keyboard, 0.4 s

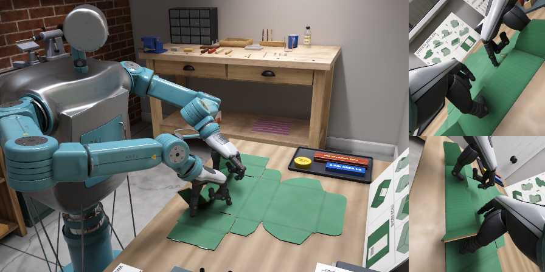R -1 548 797, 1 100 0, 90 -1 43, 63, tips 14 -7 124, 14 98 126, 6 44 64. L 53 536 908, 14 98 -13, -73 19 65, 29, tips 16 -16 107, 16 -76 108, 6 -43 74. Base. Camera 563, -2 40 92, 100 4 0

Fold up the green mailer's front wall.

R> x15 thumb 0 -4 0 index 0 6 0 middle 0 1 0 L> a27 r22 w11 k1 l2 x1 thumb 0 -1 -1
